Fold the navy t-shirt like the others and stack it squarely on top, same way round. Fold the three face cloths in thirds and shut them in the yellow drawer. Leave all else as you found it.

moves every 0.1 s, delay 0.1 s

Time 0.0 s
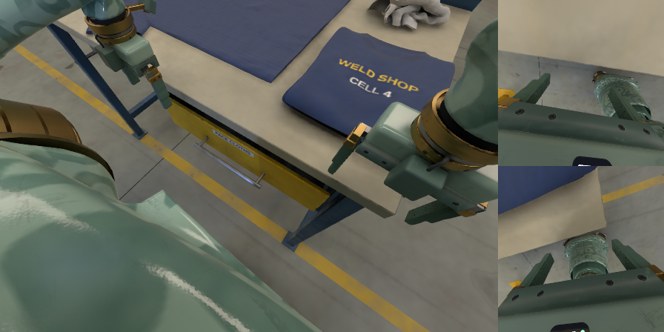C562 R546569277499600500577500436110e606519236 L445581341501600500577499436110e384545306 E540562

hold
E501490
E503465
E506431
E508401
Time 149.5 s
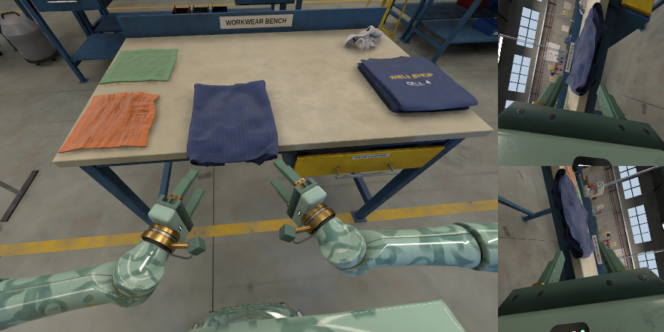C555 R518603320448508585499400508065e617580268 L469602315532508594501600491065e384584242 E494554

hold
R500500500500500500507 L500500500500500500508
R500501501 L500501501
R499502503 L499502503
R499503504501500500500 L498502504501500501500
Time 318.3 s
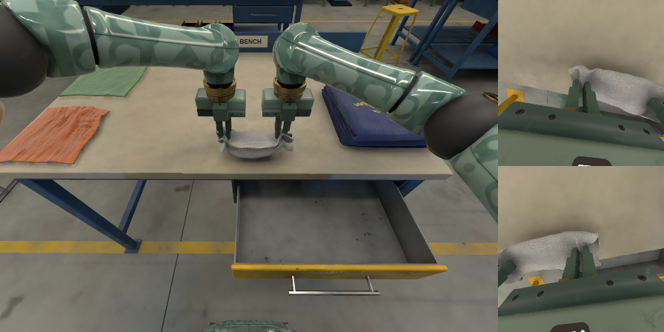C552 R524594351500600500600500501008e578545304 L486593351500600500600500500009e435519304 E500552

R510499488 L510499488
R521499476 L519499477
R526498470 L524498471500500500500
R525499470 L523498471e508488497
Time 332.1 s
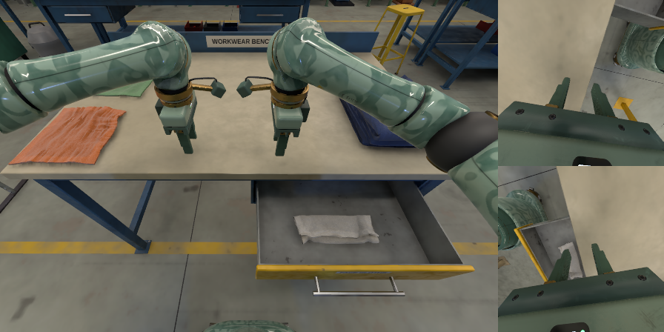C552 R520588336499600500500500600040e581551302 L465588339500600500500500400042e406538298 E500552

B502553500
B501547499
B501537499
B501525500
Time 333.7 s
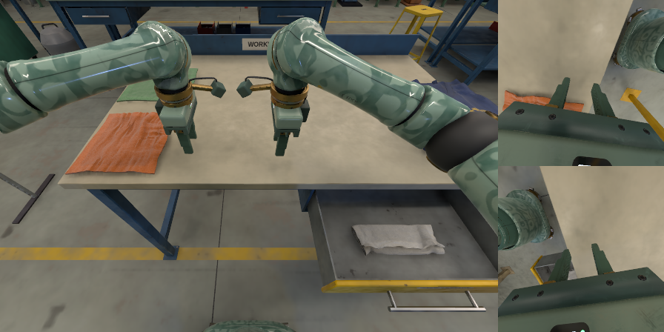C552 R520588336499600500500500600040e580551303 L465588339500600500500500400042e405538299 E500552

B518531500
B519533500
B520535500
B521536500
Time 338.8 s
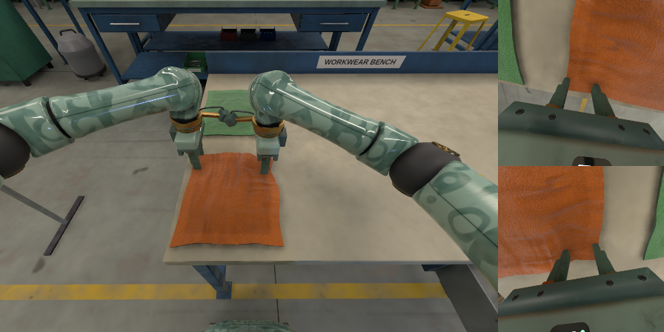C552 R512608337500600500498500600043e573564299 L467606341500600500501500400042e409549297 E500552

R500503499 L500503500
R500503499 L500503499
R500503499 L500503499
R500503500500500500497 L500504499
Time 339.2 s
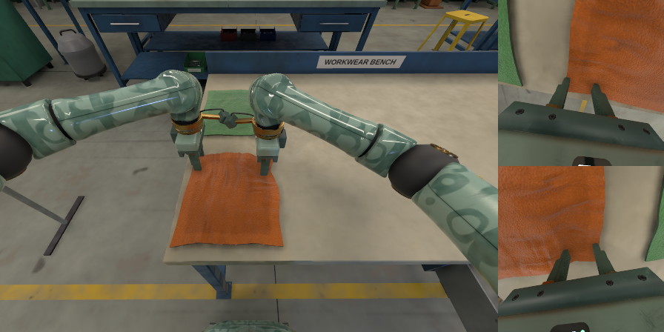C552 R512609336500600500498500600043e573565299 L467607341500600500502500400042e409550297 E500552

R500503500
R500503500
hold
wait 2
R500503500500500500497 L500504499500500500495
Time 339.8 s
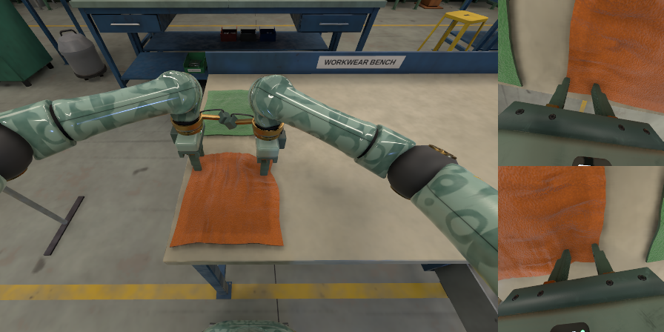C552 R512610337500600500498500600040e573565299 L467608341500600500502500400042e409550298 E500552

hold
R500502500500500500497
L500503500
R500503500500500500497 L500503499500500500495
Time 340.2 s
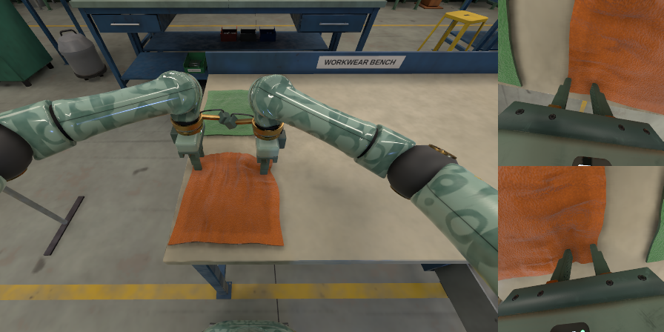C552 R512610337500600500498500600035e573565299 L467608341500600500502500400037e409550298 E500552

hold
hold
hold
R500503500500500500495 L500504500499500500495
hold
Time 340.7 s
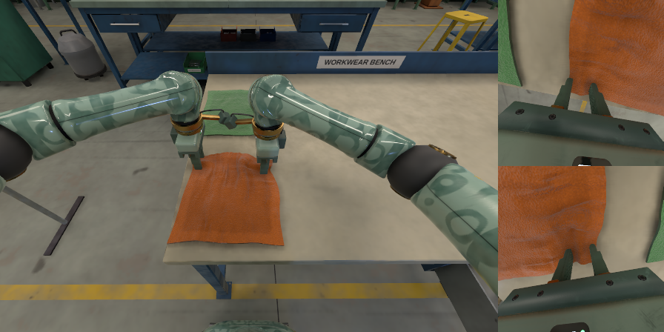C552 R512610337500600500498500600027e573565299 L467608341501600501502501400027e409550298 E500552

R500503500500500500497
hold
hold
L499503500
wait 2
R500502500500500500503 L500504500
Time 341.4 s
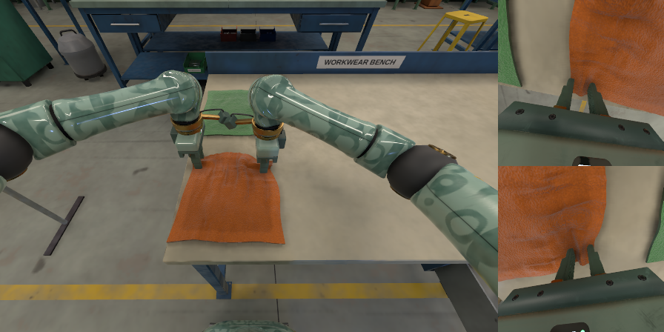C552 R512610337500600500498500600024e573565299 L467608341501600500502500400027e409550298 E500552

hold
R500503500
R500503500500501500497
hold
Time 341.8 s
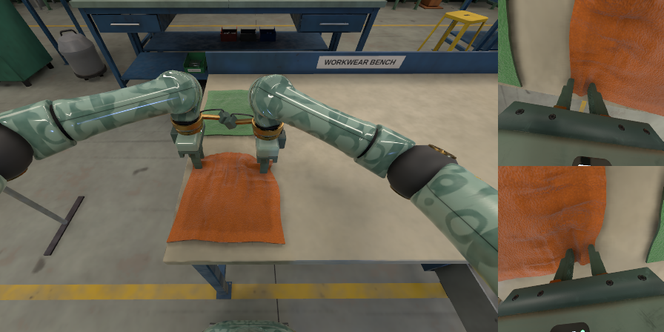C552 R512610337500600500498500600026e573565299 L467608341501600500502500400027e409550298 E500552

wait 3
R500504500 L499503500
R500503500500500500503
L500504500
hold
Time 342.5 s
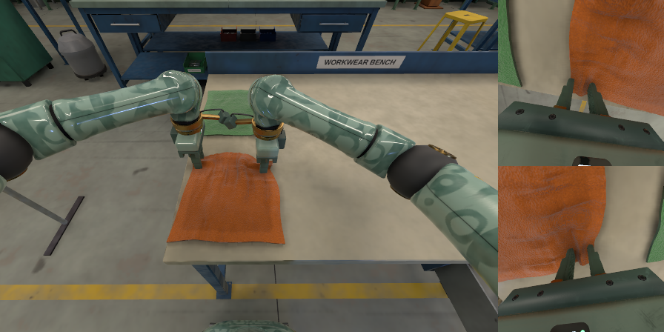C552 R512610337500600500499500600027e573565299 L467608341501600500502500400027e409550298 E500552

R500503500500500500497
hold
hold
R500504500
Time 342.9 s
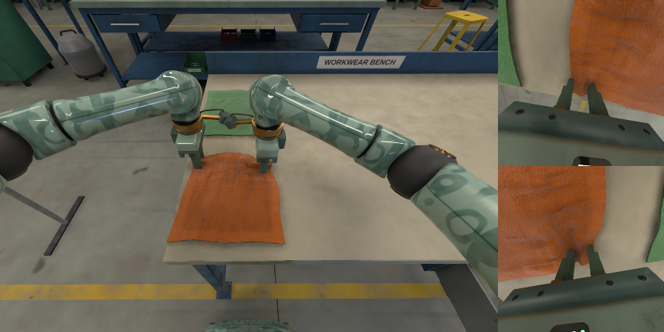C552 R512610337500600500498500600024e573565300 L467608341501600500502500400027e409550298 E500552

hold
R500503500
R500503500500500500503
hold
R500503500500500500497
hold
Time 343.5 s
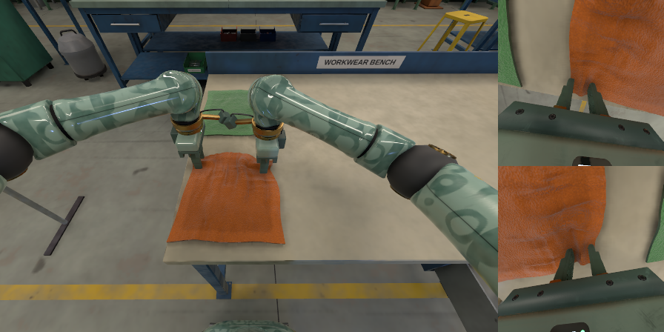C552 R512610337500600500498500600024e573565299 L467608341501600500502500400027e409550298 E500552

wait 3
R501504500
R501504500500500500503
R500503500
R500503500500500500497
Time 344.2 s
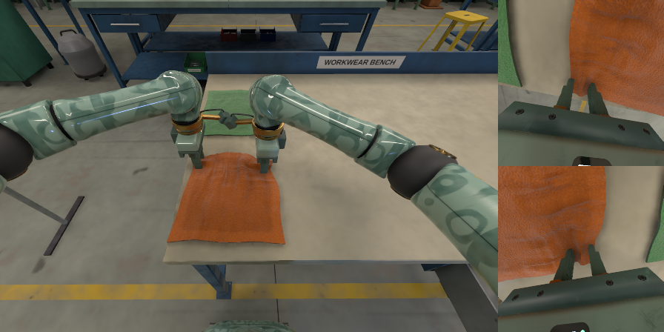C552 R512610337500600500498500600027e573565299 L467608341501600500502500400027e409550298 E500552

hold
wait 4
R500504500500500500503
hold
hold
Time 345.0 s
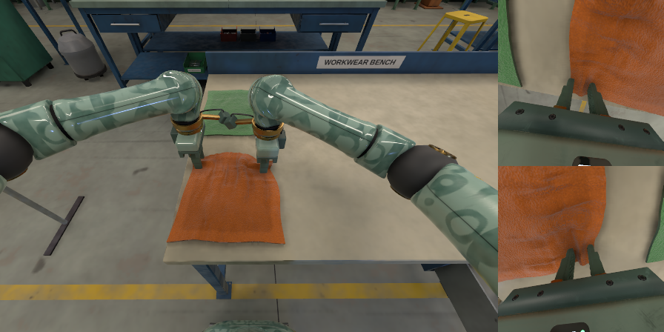C552 R512610337500600500498500600027e573565299 L467608341501600500502500400027e409550298 E500552

R501503500500500500497
hold
hold
R500503500
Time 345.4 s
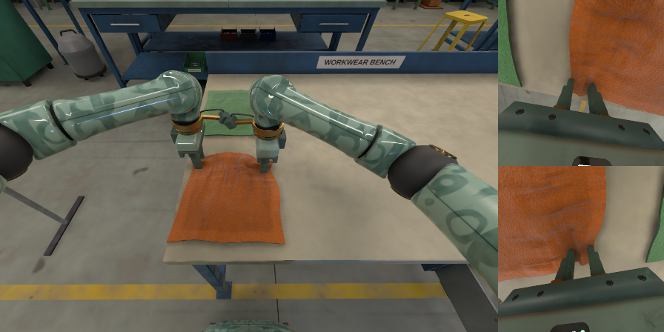C552 R512610337499600500498500600024e573565299 L467608341501600500502500400027e409550298 E500552

hold
R500504500500500499497 L499503500500500501494
hold
R500503500 L500504500
hold
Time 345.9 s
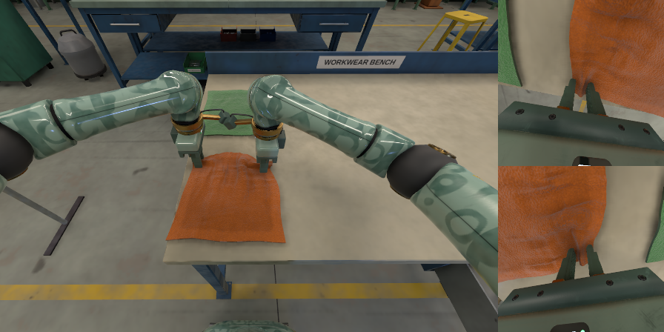C552 R512610337500600500498500600021e573565300 L467608341500600500502500400021e409550298 E500552

R500503500500500500494 L500504499500500500495
hold
hold
hold
R500503500500501500495 L500504500500500500495
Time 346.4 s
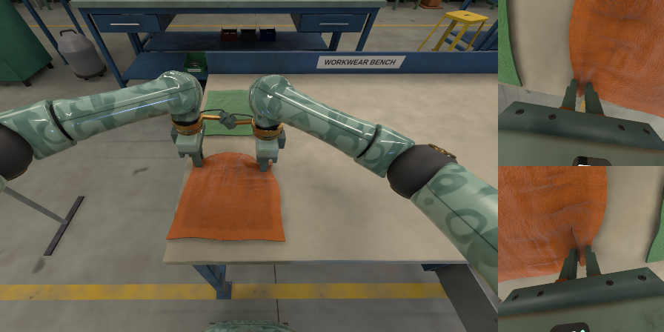C552 R512610337500600500498500600016e573565300 L467608341500600500502500400016e409550298 E500552

hold
L499504500500500500497
hold
R500503500500500500495
